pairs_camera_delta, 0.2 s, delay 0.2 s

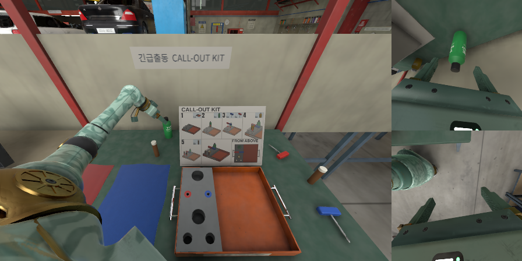R 525 314 103, 0 79 61, 98 -12 15, 110. L -202 -67 742, 38 43 82, -70 -43 56, 85. Base. Head 35 38. Camera 560, 0 -79 -62

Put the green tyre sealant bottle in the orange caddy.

R: position x=+0 y=+0 z=+0 | L: position x=+3 y=+3 z=+8 rotation rx=+0.6 ry=-0.6 rz=-0.4 | base forward=+0 left=+0 turn_left=+0.0
